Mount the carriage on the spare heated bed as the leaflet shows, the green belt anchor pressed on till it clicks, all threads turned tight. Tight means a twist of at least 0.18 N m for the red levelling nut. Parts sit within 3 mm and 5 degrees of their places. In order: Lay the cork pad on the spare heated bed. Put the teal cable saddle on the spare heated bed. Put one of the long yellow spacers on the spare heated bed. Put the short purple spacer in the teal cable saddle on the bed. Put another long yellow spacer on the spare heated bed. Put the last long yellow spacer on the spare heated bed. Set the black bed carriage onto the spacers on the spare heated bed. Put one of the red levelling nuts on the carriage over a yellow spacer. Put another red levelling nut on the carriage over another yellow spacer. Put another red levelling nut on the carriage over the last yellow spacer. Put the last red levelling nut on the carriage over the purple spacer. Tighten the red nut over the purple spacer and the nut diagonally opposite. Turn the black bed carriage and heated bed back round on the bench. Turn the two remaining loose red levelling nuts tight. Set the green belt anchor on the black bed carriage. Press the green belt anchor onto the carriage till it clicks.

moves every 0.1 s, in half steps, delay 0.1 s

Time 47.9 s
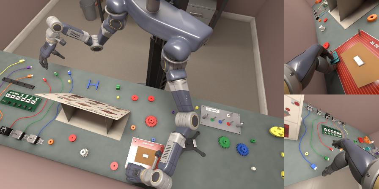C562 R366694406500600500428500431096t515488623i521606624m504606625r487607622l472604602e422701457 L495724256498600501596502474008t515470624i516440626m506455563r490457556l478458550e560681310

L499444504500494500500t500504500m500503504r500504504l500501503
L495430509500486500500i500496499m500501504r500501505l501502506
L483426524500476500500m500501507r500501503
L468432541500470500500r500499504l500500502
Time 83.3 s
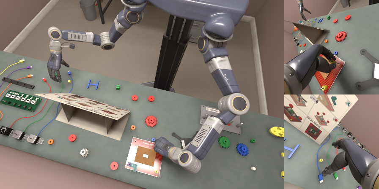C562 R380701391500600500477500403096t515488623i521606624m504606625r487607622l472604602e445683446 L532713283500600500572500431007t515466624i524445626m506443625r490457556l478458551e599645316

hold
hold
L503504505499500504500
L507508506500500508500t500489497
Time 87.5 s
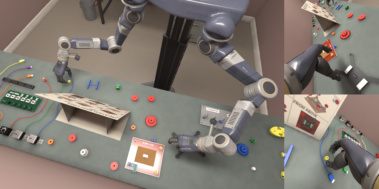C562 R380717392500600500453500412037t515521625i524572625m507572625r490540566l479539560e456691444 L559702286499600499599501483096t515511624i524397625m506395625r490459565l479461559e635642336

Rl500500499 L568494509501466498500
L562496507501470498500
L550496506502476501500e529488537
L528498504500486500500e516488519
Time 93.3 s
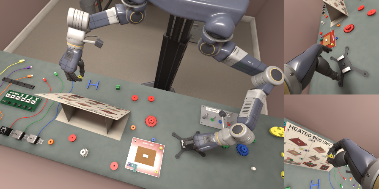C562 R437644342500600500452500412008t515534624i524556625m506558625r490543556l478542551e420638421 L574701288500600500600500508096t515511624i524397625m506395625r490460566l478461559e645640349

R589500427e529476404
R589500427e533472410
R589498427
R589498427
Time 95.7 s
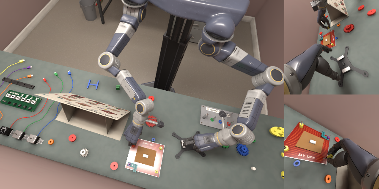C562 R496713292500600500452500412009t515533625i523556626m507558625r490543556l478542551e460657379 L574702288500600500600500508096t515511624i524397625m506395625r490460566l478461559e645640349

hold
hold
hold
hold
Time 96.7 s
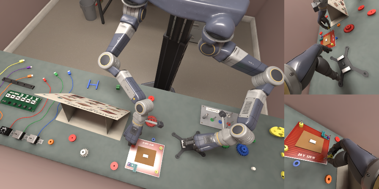C562 R495713292500600500452500412008t515533625i523556626m506558625r490543556l478542551e460658379 L574702288500600500600500508096t515511624i524397625m506395625r490460566l478461559e645640349

R501510502
R501512502
R499516504
R499520504
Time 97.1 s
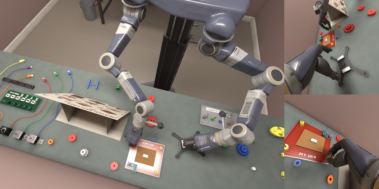C562 R496717292500600501452501412008t515533625i523556626m506558625r490543556l478542551e461659379 L574702288500600500600500508096t515511624i524397625m506395625r490460566l478461559e645640349

R499524502
R499526502
R499524504
R499518504
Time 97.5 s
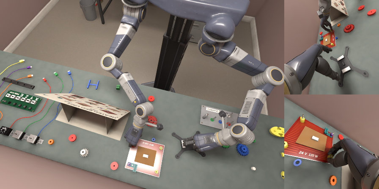C562 R496722292500600501452501412008t515533625i523556626m506558625r490543556l478542551e463661380 L574702288500600500600500508096t515511624i524397625m506395625r490460566l478461559e645640349

R499510502
hold
hold
hold
Rt500504499i500499499m500497499 L498514508
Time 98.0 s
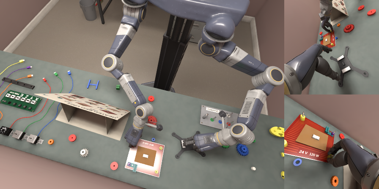C562 R496724292500600501452501412008t515533625i523556626m506558625r490543556l478542551e463662380 L574702288500600500600500508096t515511624i524397625m506395625r490460566l478461559e645640349

R499496504t500499500i500499500m500499500 L495534511
Rt500499500i500502500m500502500 L494546513
R499492502t500498500i500503500m500503500 L497550512e494520500
R499480502t500497500i500504500m500504500 L498546506500500500500
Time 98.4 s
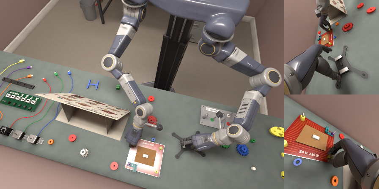C562 R496724292500600501452501412011t514532625i523556626m506559625r490543556l478542551e463662380 L573708289500600500600500508096t515511624i524397625m506395625r490460566l478461559e644644349

R499466502t500493500i500510500m500508500r500499502l500499501 L497536503
R499448504i500510500r500500504l500498505e490478493 L499520504
R499430504r500499504l500499503e486470490
R499416504500502500500t501499500l501498503e487466488
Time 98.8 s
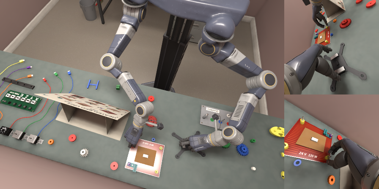C562 R496717292500600501452500412025t514526625i523566625m506566625r490542558l478541553e462659379 L573716290500600500600500508096t515511624i524397625m506395625r490460566l478461559e643648350

R499406502r500497504l501498503e490462485
R499400502500502500500r500498504e492458485
R499402502500504500500e495458486 L499498502
R499412502r500500502l500500501e499462487
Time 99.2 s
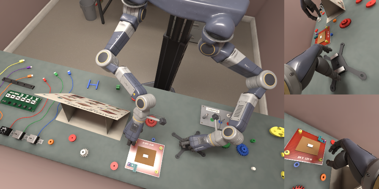C562 R496697292500600500451500413029t515525625i523569625m506568625r490540563l479538557e458651377 L573716290500600500600500508096t515511624i524397625m506395625r490460566l478461559e643648350

R501424504500502500500r500500502l500500501e499464489
R501436504
R499450502l500501501
R499474502
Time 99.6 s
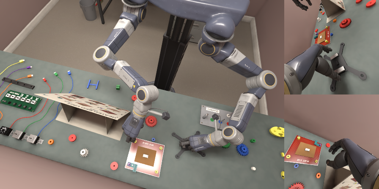C562 R496680292500600500450500414029t515525625i523569625m506568625r490540566l479538559e458643374 L573716290500600500600500508096t515511624i524397625m506395625r490460566l478461559e643648350

R499492502
hold
R499498504498500499500
hold
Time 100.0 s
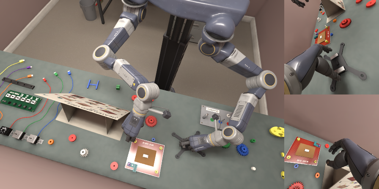C562 R496676292500600500450500414029t515525625i523569625m506568625r490540566l478539559e458641374 L573716290500600500600500508096t515511624i524397625m506395625r490460566l478461559e643648350

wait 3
R499500502
L497498503
R499500504
hold
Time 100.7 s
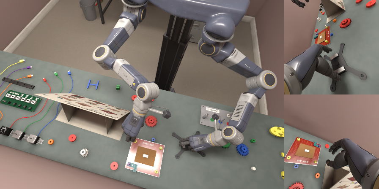C562 R496676292500600500450500414029t515525625i523569625m506568625r490540566l478539559e458642374 L573716290500600500600500508096t515511624i524397625m506395625r490460566l478461559e643648350

hold
hold
L499510502
L499520502
L499522504
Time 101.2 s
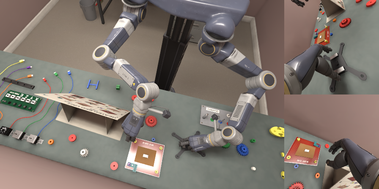C562 R496677292500600500450500414029t515525625i523569625m506568625r490540566l478539559e458642374 L573718290500600500600500508096t515511624i524397625m506395625r490460566l478461559e643649350

L501520502
L501518502
L499516504
L499512504
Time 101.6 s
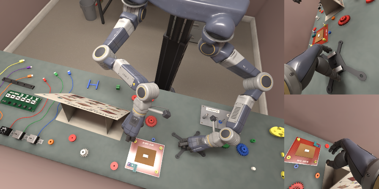C562 R496677292500600500450500414029t515525625i523569625m506568625r490540566l478539559e458642374 L573723290500600500600500508096t515511624i524397625m506395625r490460566l478461559e642652350

L499506502
L499502502
hold
hold
Lt500493501i500503500m501504500
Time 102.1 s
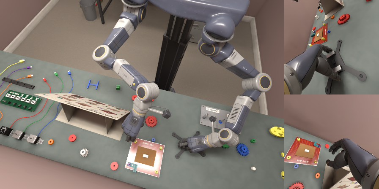C562 R496677292500600500450500414029t515525625i523569625m506568625r490540566l478539559e458642374 L573724290500600500600500508096t515511624i524397625m506395625r490460566l478461559e641653350

Li500504500m501505500
Lt500494501i500502500m500505500
Lt500496500i500495499m500505500
Lt500496500i500493498m500505500
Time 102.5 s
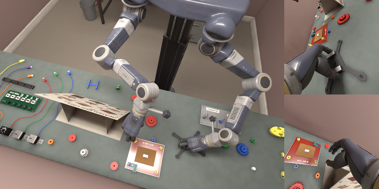C562 R496677292500600500450500414029t515525625i523569625m506568625r490540566l478539559e458642374 L573724290500600500600500508087t515504625i523404627m507400625r490460566l478461559e641653350

Lm500505500
Lt500502500m500505500
Lm500505500
Lt500494501i501500500m500502500
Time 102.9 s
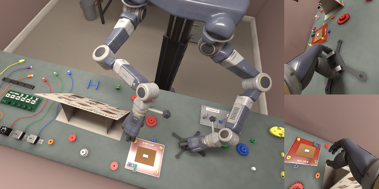C562 R496677292500600500450500414029t515525625i523569625m506568625r490540566l478539559e458642374 L573724290500600500600500508084t515502625i523399626m506406625r490460566l478461559e641653350

Lt500481501i500506502m500507500r500500498l501499498
Lt501470499i500511502m500512499r500500497
Lt501471498i499511502m500516498r500500497l501500497
Li499509502m500519498r500500497l500500498
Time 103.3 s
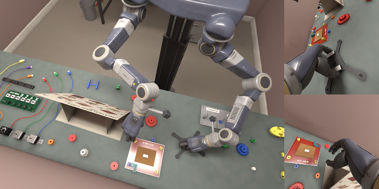C562 R496677292500600500450500414029t515525625i523569625m506568625r490540566l478539559e458642374 L573724290500600500600500508078t515497625i523404627m506406625r490460564l479460558e641653350

Lr500500497l500500498
Lr500500497l501499498
Lr500500497l501499498
hold
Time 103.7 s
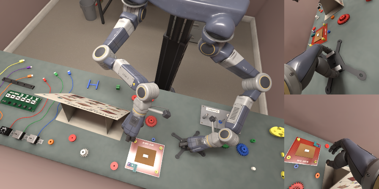C562 R496677292500600500450500414029t515525625i523569625m506568625r490540566l478539559e458642374 L573724290500600500600500508077t516497625i523404627m507406625r490460561l479460555e641653350

Lt500473498r500499497l500500498
hold
Li500509501l500500498
hold
Lr499499499l500499499
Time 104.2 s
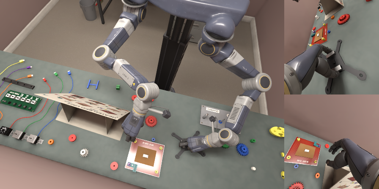C562 R496677292500600500450500414029t515525625i523569625m506568625r490540566l478539559e458642374 L573724290499600500600500508077t516497625i523404627m507406625r490459557l479460552e641653350

L499494504
L499478504
L499458502r500498499e508474494
L496436501500502500500e508462488
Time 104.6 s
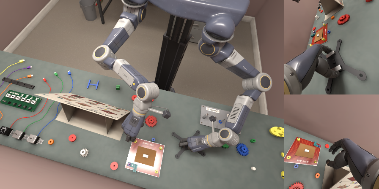C562 R496677292500600500450500414029t515525625i523569625m506568625r490540566l478539559e458642374 L573723290500600500600500508077t516497625i523405627m507406625r490458556l478459551e642652350

L485422500500506500500e503458480
L459424491500510500500
L432440483500512500500
L410466479500512500500
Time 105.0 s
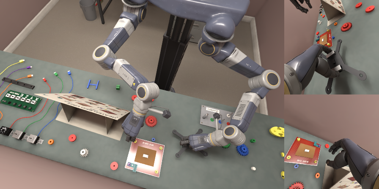C562 R496677292500600500450500414029t515525625i523569625m506568625r490540566l478539559e458642374 L569708289500600500600500504077t516497625i524405627m507406625r490457556l478459551e642644346

L403486475500512500500e433494426
L399496476500514500500e426496430
L399496476499512502500e422500437
R501498504 L401498477498512501500e415502441
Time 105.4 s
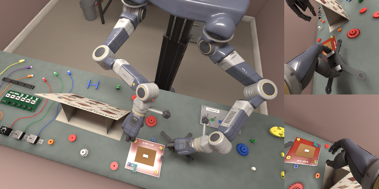C562 R496677292500600500450500414029t515525625i523569625m506568625r490540566l478539559e458642374 L548704283500600501600500494077t516497625i524405627m507406625r490457556l478459551e629642330

L401496477498512499500e409502448
L401496477500512500500e401502454
L403500477499512502500t499473498e397502461
L414510480498512501500e402506473
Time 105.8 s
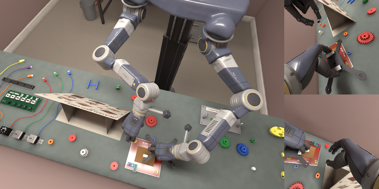C562 R496677292500600500450500414029t515525625i523569625m506568625r490540566l478539559e458642374 L526704277500600501599500484077t516497625i524405627m507406625r490457556l478459551e609642319

L430520485498510499500e409510483
L457530492498506499500e435516494
L482536499e465520501
L498522501
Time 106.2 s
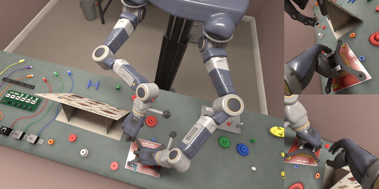C562 R496677292500600500450500414029t515525625i523569625m506568625r490540566l478539559e458642374 L510709273500600501597500477077t515497625i524405627m507406625r490457556l478459551e591644315

hold
L501496502
L499498504
hold
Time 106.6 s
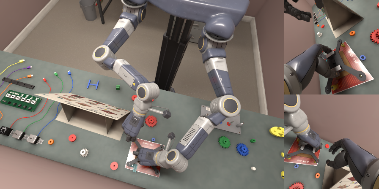C562 R496676292500600500450500414029t515525625i523569625m506568625r490540566l478539559e458642374 L510712272500600500597500477077t515497625i524405627m507406625r490457556l478459551e590645315

L501502504
L501504504498498501500
L501508504t501472498i500507501m499519498
L501510504
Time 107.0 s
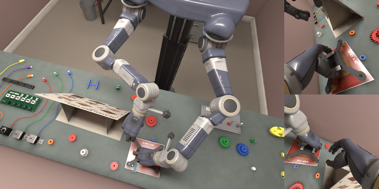C562 R496677292500600500450500414029t515525625i523569625m506568625r490540566l478539559e458642374 L510713273500600499597500477077t515497625i524405627m507406625r490457556l478459551e590646315

L499512504
L499514504
L499514504
L499512502
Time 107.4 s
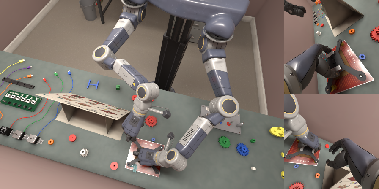C562 R496677292500600500450500414029t515525625i523569625m506568625r490540566l478539559e458642374 L510716273499600499597500478077t515497625i524405627m506406625r490457556l478459551e590648316

hold
hold
hold
hold
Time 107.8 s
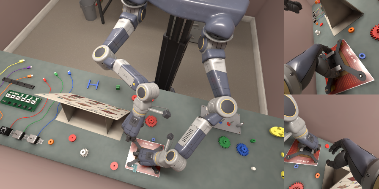C562 R496677292500600500450500414029t515525625i523569625m506568625r490540566l478539559e458642374 L510718273499600499597500478077t515497625i524405627m506406625r490457556l478459551e589649316

L516496500
L535496495
L551498489
L560498487e526496503
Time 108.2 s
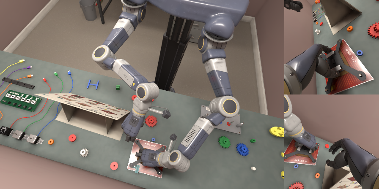C562 R496677292500600500450500414029t515525625i523569625m506568625r490540566l478539559e458642374 L516718271499600499597501478077t515497625i524405627m506406625r490457556l478459551e593650317

L564498487e528494504
L562496486t502473499e528496506
L561496488
L561496488
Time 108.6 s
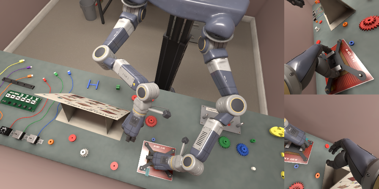C562 R496677292500600500450500414029t515525625i523569625m506568625r490540566l478539559e458642374 L529718268499600499597501478077t516497625i524405627m506406625r490457556l478459551e599649318

L561496488
L560498492
L560498500
L558498514t499473498e538496513
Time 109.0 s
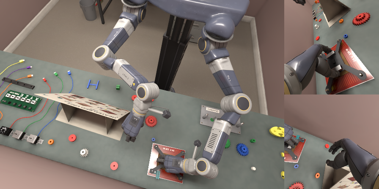C562 R496677292500600500450500414029t515525625i523569625m506568625r490540566l478539559e458642374 L542718265499600499597501478077t516497625i524405627m506406625r490457556l478459551e605650320

L552496531
L541496547
L528496557
L520496564e550500530
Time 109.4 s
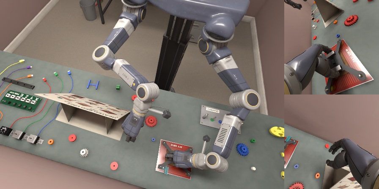C562 R496677292500600500450500414029t515525625i523569625m506568625r490540566l478539559e458642374 L553718274499600499598500478077t515497625i523405627m506406625r490457556l478459551e620651327

L515496564
L513496564
L513498564
L514498560
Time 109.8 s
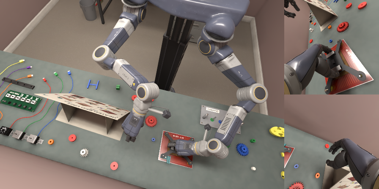C562 R496677292500600500450500414029t515525625i523569625m506568625r490540566l478539559e458642374 L557718287499600499598500478077t514497625i523405627m506406625r490457556l478459551e631651336

L510496546e525498523
L505496533
L503498518
hold
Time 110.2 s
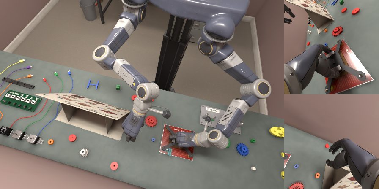C562 R496677292500600500450500414029t515525625i523569625m506568625r490540566l478539559e458642374 L558718294499600499597500478077t515497625i523405627m506406625r490457556l478459551e635651340

hold
hold
R508508525500494500500t500497500i500503500m500504500 Lt501479500i500505501m500514499
R515516550500486500500t500489500i500512500m500512500 Lt500493500i500502500m500505500
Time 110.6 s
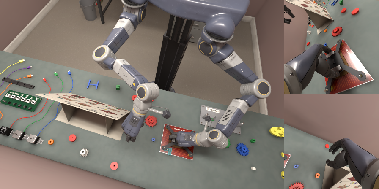C562 R496677292500600500450500413029t515525625i523569625m506568625r490540566l478539559e458642374 L559719294499600499597500478077t515497625i523405627m506406625r490457556l478459551e635651340

R521524572500480500500t500484500i500516500m500517500e465528530 L499494504t500501500i500499500m500499500
R526530584500476500500e461532537 L499490504t500502500i500498500m500498500
R531534592500472500500e464536540 L499478502t500503500i500497500m500497500
R532536596502470501500e467540543 L502464501t500503500i500497499m500496500
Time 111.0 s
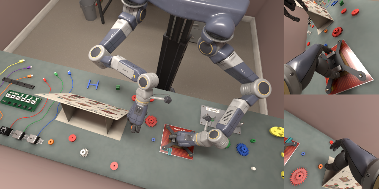C562 R502684311500600499468499405061t515509625i523585625m506585625r490540566l478539559e449650383 L558716294499600499598500478083t515501625i524402627m506404625r490457556l478459551e636650340

R533536596502470501500e471538544 L512448495t500509499i500496499m500492500r500502504l500500503
R533536596501470498500e475534545 L526440489i500494498l500501503
R532536596501470498500e475530545 L551450475r500502507l501502506
R532536596502472501500 L571466460t500502500r500500504
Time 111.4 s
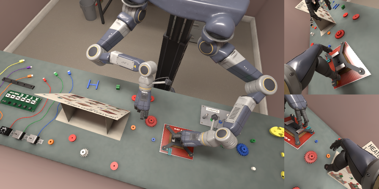C562 R509691329500600499487499401062t515508625i523585625m506586625r490540566l478539559e444656390 L563706292499600499597500478096t515509624i523399626m506396625r490459559l478459554e638645340

R532536594502472501500 L582482452r500500504l500500503e503486497
R532538594502470501500 L586490451501500498500l500500502e498484491
R533542592500470500500 L586494453r500500502e493490488
R528548587500472500500 L584494453e488492482
